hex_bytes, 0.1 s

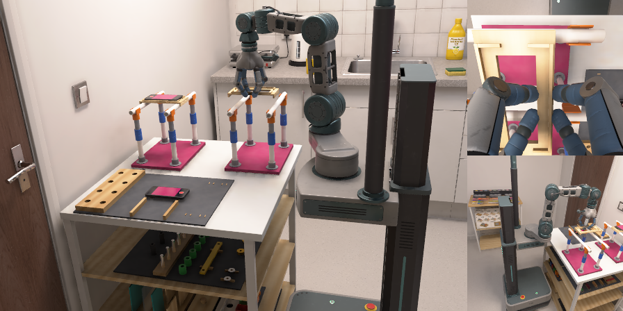R 41 475 1793, 0 100 0, -88 0 -47, 28, tips 0 -23 155, 24 0 156, 0 24 156, -23 0 156. Base. Camera 1578, -2 38 93, 100 6 0

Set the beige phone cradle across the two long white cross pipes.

7E179E83E800800800EAD800800800800800800800800800800800800800800800
